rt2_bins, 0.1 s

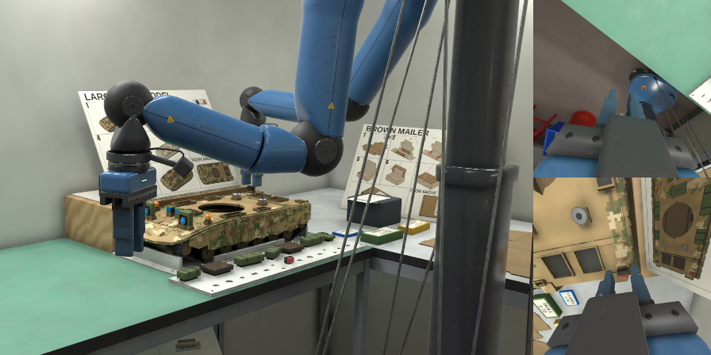R 588 -290 124, 0 0 -100, 99 -14 0, 31. L 276 482 155, 0 0 -100, 28 -96 0, 22. Base. Camera -486 1229 444, 55 -82 -16, -83 -56 3

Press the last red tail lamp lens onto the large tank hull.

0 117 137 133 128 128 121 172 128 128 128 128 128 128 195 128 128 128
